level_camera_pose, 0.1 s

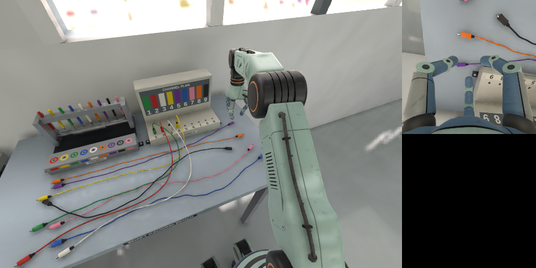R 166 515 625, 6 99 -15, -100 6 -3, 49, tips 0 -32 147, 28 17 146, -28 16 147. Base. Camera 631, 0 73 69, 100 0 0
R542629406506599485400506497049t500500500i500500500m500500500 B500500500

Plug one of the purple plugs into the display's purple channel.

R546634410505599484400506500049
